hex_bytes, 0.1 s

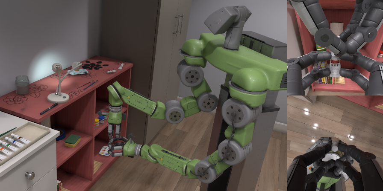R -71 854 1376, 2 100 0, 7 -1 100, 12, tips 18 -14 147, 18 14 147, -18 6 147, -18 -7 147. L -93 911 1380, -92 11 37, 38 0 93, 12, tips 18 14 130, 18 -14 130, -18 -16 130, -18 17 130. Camera 1534, 4 41 91, 100 -9 0

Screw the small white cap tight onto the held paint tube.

8107D38017F8800A76FFF8008377F28007BB7E68007C07E78008517DA800800800800800800FFF800800800800800800800800800800800800
